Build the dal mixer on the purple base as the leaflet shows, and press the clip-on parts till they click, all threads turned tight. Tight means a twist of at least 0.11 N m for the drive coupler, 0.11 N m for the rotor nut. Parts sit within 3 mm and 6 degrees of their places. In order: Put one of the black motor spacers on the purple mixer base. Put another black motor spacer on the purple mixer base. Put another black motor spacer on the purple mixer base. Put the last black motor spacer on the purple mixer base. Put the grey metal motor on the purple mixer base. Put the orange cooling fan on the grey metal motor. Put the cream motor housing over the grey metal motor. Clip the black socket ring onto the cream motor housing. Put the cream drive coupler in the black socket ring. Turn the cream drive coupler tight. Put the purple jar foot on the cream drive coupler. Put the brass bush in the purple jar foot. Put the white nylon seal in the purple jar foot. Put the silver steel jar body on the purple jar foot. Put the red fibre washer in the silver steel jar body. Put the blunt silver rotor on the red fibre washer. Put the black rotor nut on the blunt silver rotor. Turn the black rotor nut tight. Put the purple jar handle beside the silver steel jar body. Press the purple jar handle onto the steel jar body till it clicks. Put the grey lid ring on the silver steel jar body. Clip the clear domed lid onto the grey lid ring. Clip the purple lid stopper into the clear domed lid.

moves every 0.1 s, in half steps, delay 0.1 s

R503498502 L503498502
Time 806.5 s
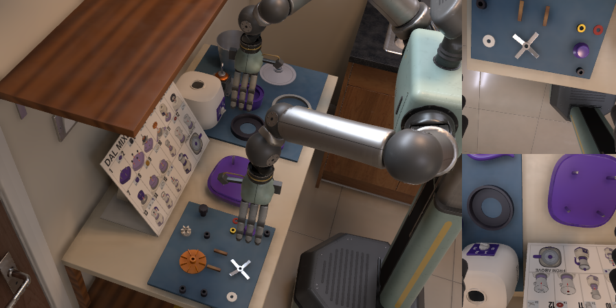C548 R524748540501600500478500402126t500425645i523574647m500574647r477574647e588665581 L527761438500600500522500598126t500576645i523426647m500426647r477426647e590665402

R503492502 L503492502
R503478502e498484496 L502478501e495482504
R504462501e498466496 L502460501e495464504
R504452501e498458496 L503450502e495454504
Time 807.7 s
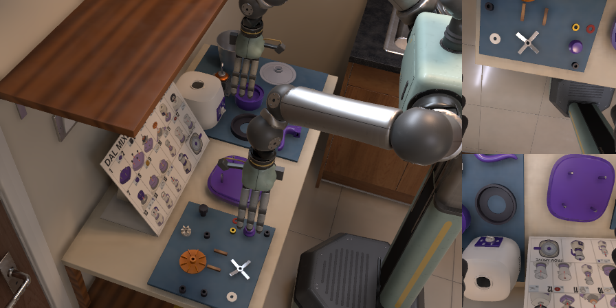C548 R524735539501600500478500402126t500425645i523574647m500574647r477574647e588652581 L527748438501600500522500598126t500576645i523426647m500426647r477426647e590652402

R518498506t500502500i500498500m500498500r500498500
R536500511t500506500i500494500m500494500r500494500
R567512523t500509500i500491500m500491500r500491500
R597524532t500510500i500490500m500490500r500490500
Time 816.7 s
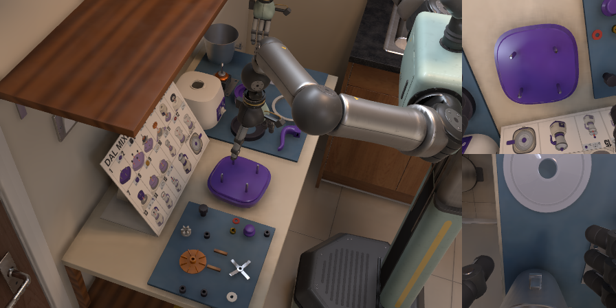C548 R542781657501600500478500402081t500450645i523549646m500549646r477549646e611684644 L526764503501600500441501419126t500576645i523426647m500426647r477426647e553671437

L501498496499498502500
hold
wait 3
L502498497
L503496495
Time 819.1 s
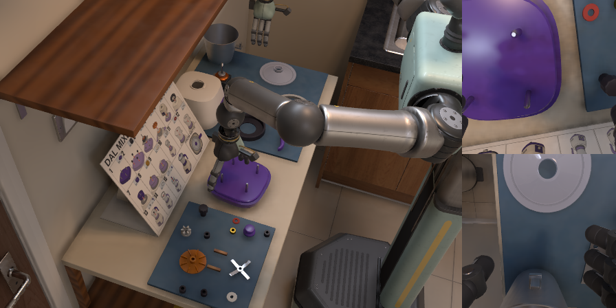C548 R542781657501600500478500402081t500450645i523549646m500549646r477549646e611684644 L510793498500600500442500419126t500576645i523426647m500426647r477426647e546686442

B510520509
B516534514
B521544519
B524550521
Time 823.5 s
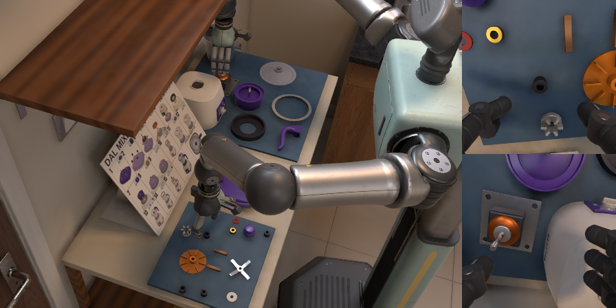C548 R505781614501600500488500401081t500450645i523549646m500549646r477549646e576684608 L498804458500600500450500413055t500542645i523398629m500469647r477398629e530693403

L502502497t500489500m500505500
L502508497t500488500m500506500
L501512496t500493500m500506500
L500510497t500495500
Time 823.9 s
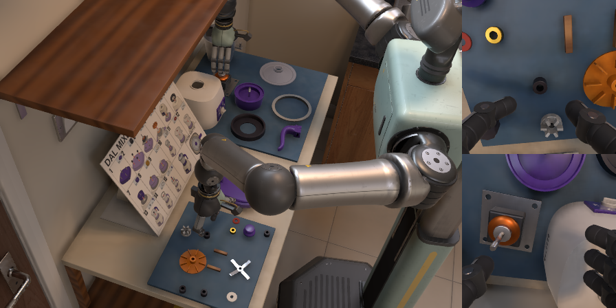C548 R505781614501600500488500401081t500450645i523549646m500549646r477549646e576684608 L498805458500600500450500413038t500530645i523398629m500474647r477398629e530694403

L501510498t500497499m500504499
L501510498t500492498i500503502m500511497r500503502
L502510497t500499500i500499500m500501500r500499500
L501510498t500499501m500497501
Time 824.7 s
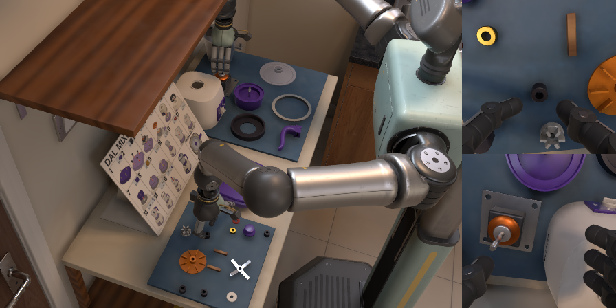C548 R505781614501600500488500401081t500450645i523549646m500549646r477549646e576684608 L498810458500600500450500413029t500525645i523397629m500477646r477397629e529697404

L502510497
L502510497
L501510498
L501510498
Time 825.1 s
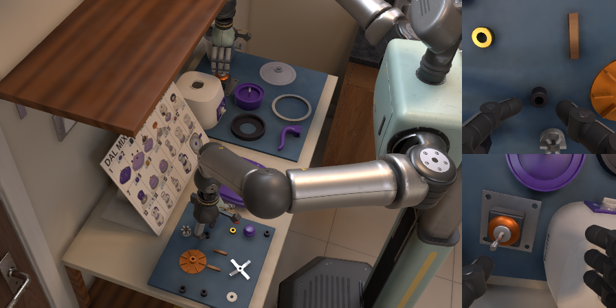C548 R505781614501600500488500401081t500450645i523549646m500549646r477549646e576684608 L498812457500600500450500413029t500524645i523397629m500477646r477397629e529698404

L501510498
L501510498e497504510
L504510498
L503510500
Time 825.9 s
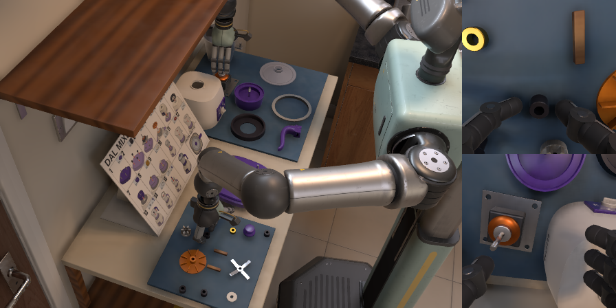C548 R505780614501600500488500401081t500450645i523549646m500549646r477549646e576685608 L497816458500600500450499413029t500524645i523397629m500477646r477397629e528700406

hold
hold
hold
hold
L501498498t500499500m500501500
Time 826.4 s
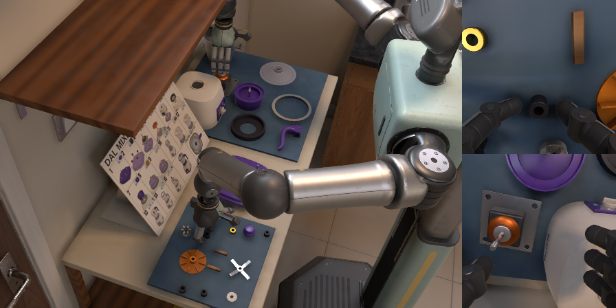C548 R505781614501600500488500401081t500450645i523549646m500549646r477549646e576685608 L498816457500600500450500413029t500524645i523397629m500477646r477397629e528700405

L500498500503500500500t500495500m500504500
hold
L501500498500500500500t500495500m500504500
Lt500495500m500504500
Lt500495500m500504500
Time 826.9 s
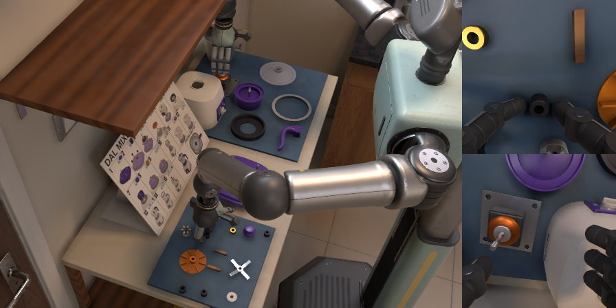C548 R505781614501600500488500401081t500450645i523549646m500549646r477549646e576685608 L497816458500600500450500413021t500520645i523397629m500481646r477397629e528700405

Lm500504500
Lt500497499i500501501m500504499r500501501
L504500498t500493498i500505504m500509497r500505504
Lt500491496i500506505m500512495r500506505
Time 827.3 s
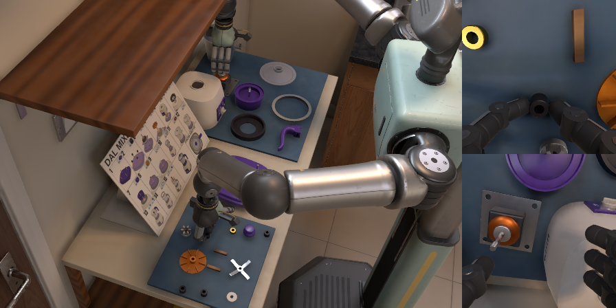C548 R505781614501600500488500401081t500450645i523549646m500549646r477549646e576685608 L497816458500600500450500413015t500517645i523398629m500485646r477398629e528700405

L504498498i500506505r500506505
L501488498t500491497i500506505m500511496r500506505
L500474500i500506505r500506505
L505452511t500492498i500507505r500507505
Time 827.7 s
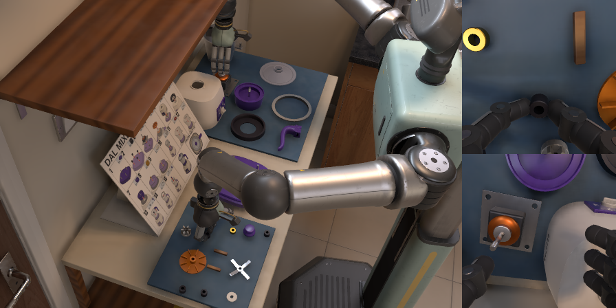C548 R505781614501600500488500401081t500450645i523549646m500549646r477549646e576685608 L497815458500600500450500413012t500516644i523404635m500486646r477404635e529700405

L511436525i500507504r500507504
L519432556i500506504m500512495r500506504
L527438586i500507504r500507504e493468561
L534454605i500507504r500507504e491478582
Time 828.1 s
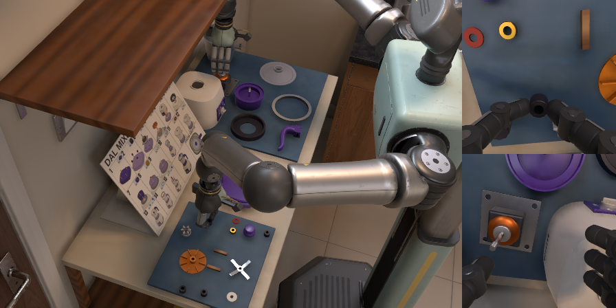C548 R505780614501600500488500401081t500450645i523549646m500549646r477549646e576685608 L499804464500600501450501413012t500515645i523412640m500486646r477412640e529694407

L534468610i500504502r500504502e492492590
L537480610i500503501r500503501e496502593
L536484609e500504596
L536488611i500503501r500503501e506508602
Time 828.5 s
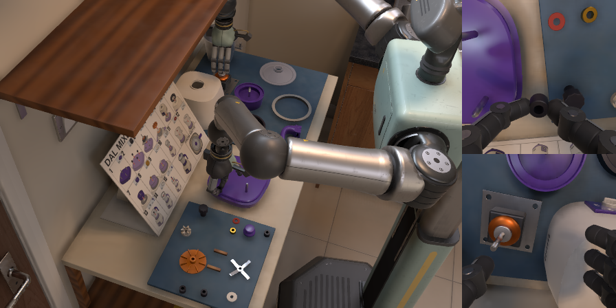C548 R505781614501600500488500401081t500450645i523549646m500549646r477549646e576685608 L506796488500600500450500413012t500516645i523418644m500486646r477418644e528690425

L536492609i500503501r500503501e511512601
L535496603e518512599
L532496594
L523496571
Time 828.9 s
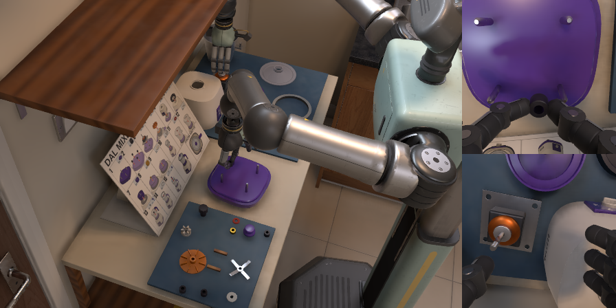C548 R505781614501600500488500401081t500450645i523549646m500549646r477549646e576685608 L513794512500600500450500413012t500516645i523422645m500486646r477422645e530692446

L514498539
L507498515
hold
hold
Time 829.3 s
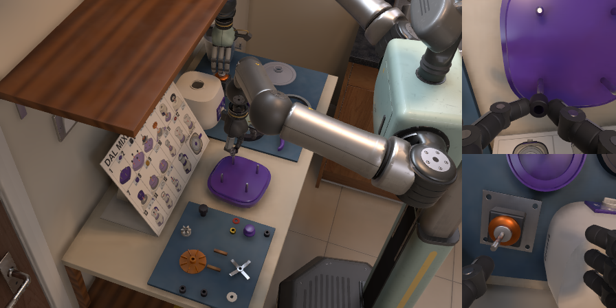C548 R505781614501600500488500401081t500450645i523549646m500549646r477549646e576684608 L516794523500600500450500413012t500516645i523422645m500486646r477422645e533693456

hold
hold
L501504498
L500508497
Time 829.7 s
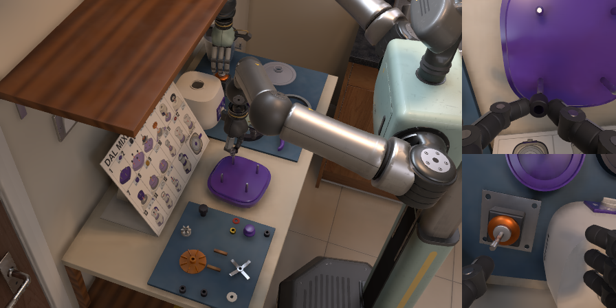C548 R505781614501600500488500401081t500450645i523549646m500549646r477549646e576685608 L516794523500600500450500413012t500516645i523422645m500486646r477422645e533693456

L498510496
L498508496
L501510496
L501510496
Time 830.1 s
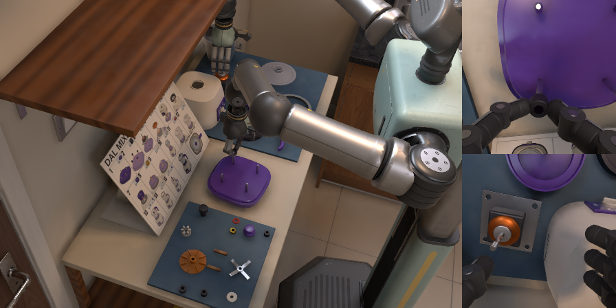C548 R505781614501600500488500401081t500450645i523549646m500549646r477549646e576685608 L516797523500600500450500413012t500516645i523422645m500486646r477422645e533695457

L501510498
L501510498
L502510497
L502508497
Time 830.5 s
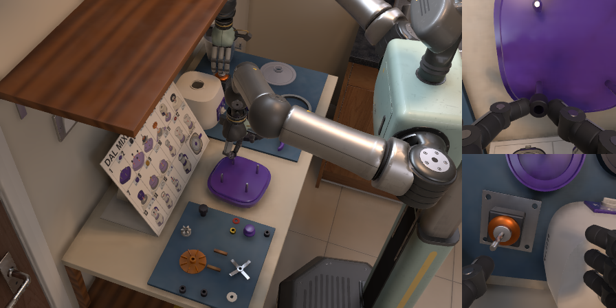C548 R505781614501600500488500401081t500450645i523549646m500549646r477549646e576685608 L515799523500600500450500413012t500516645i523422645m500486646r477422645e533697457

L502508497
L501510498
L501510498
L504510498
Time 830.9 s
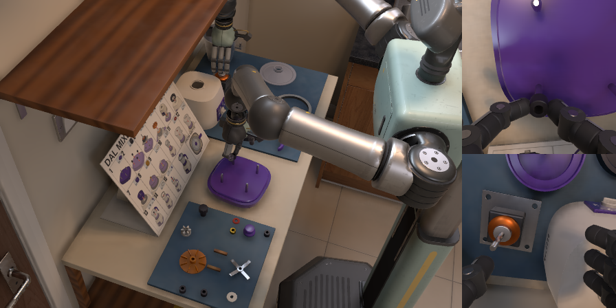C548 R505781614501600500488500401081t500450645i523549646m500549646r477549646e576685608 L515802523500600500450500413012t500516645i523422645m500486646r477422645e533698457

L504510498
L502510497
L502508497
L502508497
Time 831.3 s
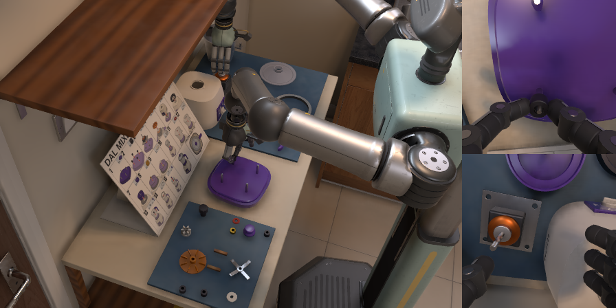C548 R505781614501600500488500401081t500450645i523549646m500549646r477549646e576685608 L515804523500600500450500413012t500516645i523422645m500486646r477422645e533700458

L501510498
L501510498
L504510498
L504510498
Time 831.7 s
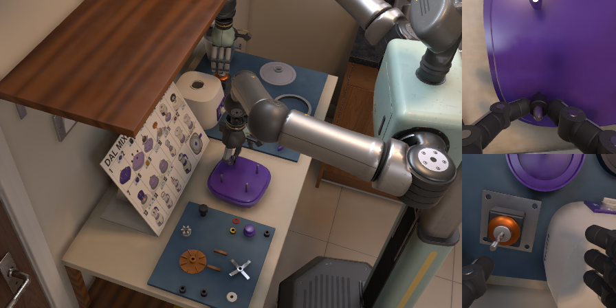C548 R505781614501600500488500401081t500450645i523549646m500549646r477549646e576685608 L515807523500600500450500413012t500516645i523422645m500486646r477422645e533702458

L502510497
L501508498
L501508498
L502506497
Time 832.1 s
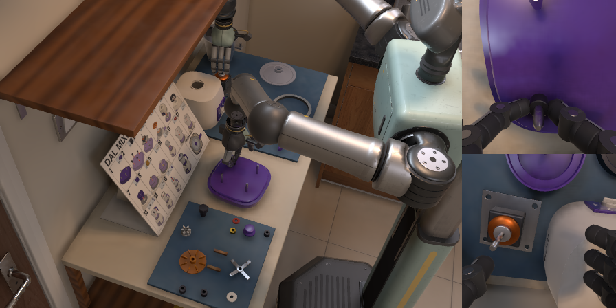C548 R505781614501600500488500401081t500450645i523549646m500549646r477549646e576685608 L515809523500600500450500413012t500516645i523422645m500486646r477422645e533703459

L502498497
hold
hold
hold
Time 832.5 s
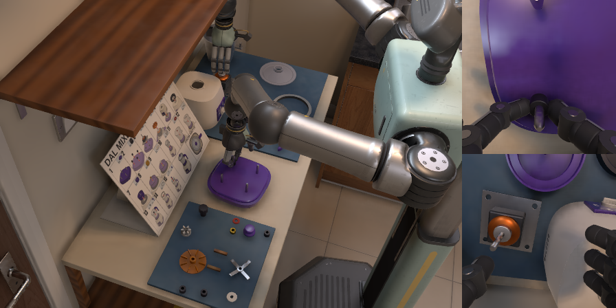C548 R505781614501600500488500401081t500450645i523549646m500549646r477549646e576685608 L515809523500600500450500413012t500515645i523422645m500486646r477422645e533703459

hold
hold
Lt500496498m500507498
Lt500499500m500501500
Lt500501500m500499500
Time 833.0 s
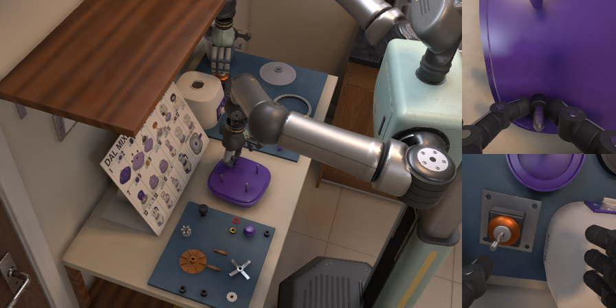C548 R505781614501600500488500401081t500450645i523549646m500549646r477549646e576685608 L515809523500600500450500413013t500516645i523422645m500485646r477422645e533703459

hold
Lt500501500m500500499
Lt500502500m500499500
Lt500505500m500496500
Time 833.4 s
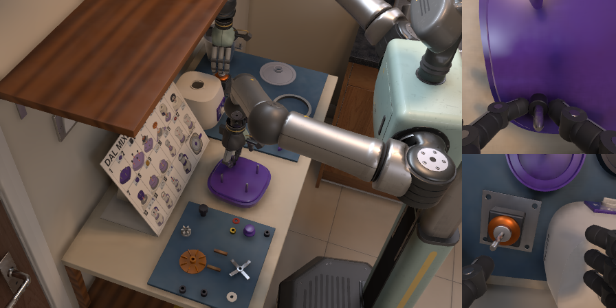C548 R505781614501600500488500401081t500450645i523549646m500549646r477549646e576685608 L515809523500600500450500413016t500517645i523422645m500484646r477422645e533703459

Lt500511500i500489494m500491500r500489494
Lt500515499i500486492m500489500r500486492
Lt500517499i500482490m500490500r500482490
Lt500511499i500486491r500486491
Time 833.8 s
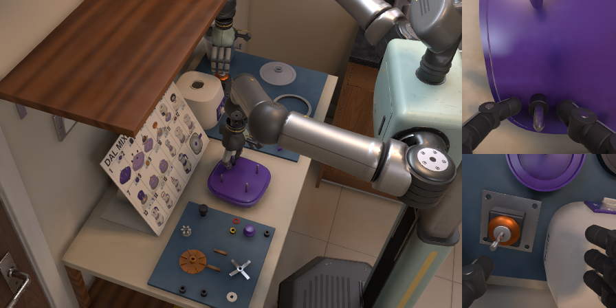C548 R505781614501600500488500401081t500450645i523549646m500549646r477549646e576685608 L515809523500600500450500413035t500527645i523412639m500475646r477412639e533703459

Lt500503500i500490492r500490492
Lt500498500i500494495r500494495
Lt500497501
L502496497
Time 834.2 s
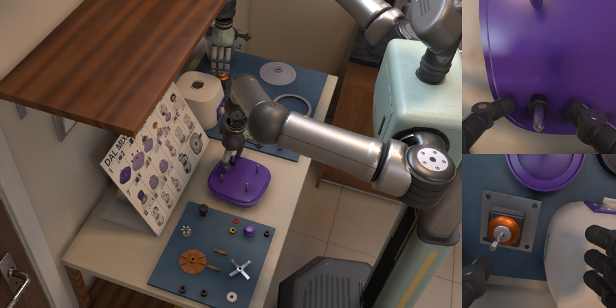C548 R505781614501600500488500401081t500450645i523549646m500549646r477549646e576685608 L515809523500600500450500413045t500533644i523398630m500470646r477398630e533703459

hold
L502492497
L501480498
L501458498
